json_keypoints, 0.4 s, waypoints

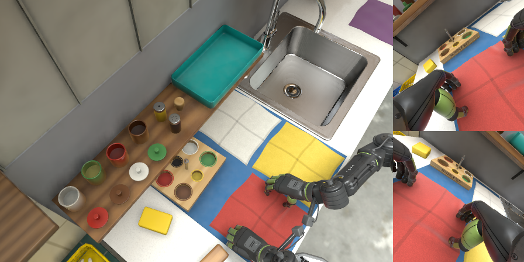R 433 -107 26, 5 9 -99, 100 -1 5, 51, tips 15 14 124, 21 80 125, 4 80 125, -12 81 122, -28 83 110. L 441 73 25, 3 -8 -100, -100 2 -3, 51, tips 15 -14 124, 21 -80 125, 4 -80 125, -13 -81 122, -28 -83 109. Base. Camera 471 293 1038, 29 -38 -88, -79 -61 0
{"right": {"points": [427.0, -118.0, 145.2, 397.2, -106.5, 24.1, 468.2, -107.5, 27.5], "thumb": [15.1, 13.8, 124.3], "index": [21.0, 79.6, 125.3], "middle": [3.9, 80.3, 125.1], "ring": [-12.2, 80.5, 121.6], "little": [-28.1, 82.6, 109.6]}, "left": {"points": [436.8, 82.6, 144.3, 405.1, 73.3, 23.5, 476.4, 72.0, 26.0], "thumb": [14.9, -13.6, 124.1], "index": [21.0, -80.0, 125.2], "middle": [4.1, -79.9, 124.9], "ring": [-12.7, -80.5, 121.6], "little": [-27.9, -82.7, 109.5]}, "base": [0.0, 0.0, 0.000]}

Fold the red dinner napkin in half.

{"right": {"points": [426.8, -118.2, 145.0, 393.2, -106.7, 23.8, 471.9, -107.7, 27.5], "thumb": [15.0, 9.3, 124.3], "index": [21.1, 84.4, 125.3], "middle": [3.9, 84.7, 125.0], "ring": [-12.3, 84.8, 121.6], "little": [-27.1, 87.1, 109.6]}, "left": {"points": [436.7, 82.6, 144.3, 401.5, 73.3, 23.4, 479.8, 71.8, 26.2], "thumb": [14.8, -9.4, 124.1], "index": [21.0, -84.2, 125.2], "middle": [4.1, -84.2, 124.9], "ring": [-12.7, -84.8, 121.7], "little": [-27.5, -87.2, 109.5]}}
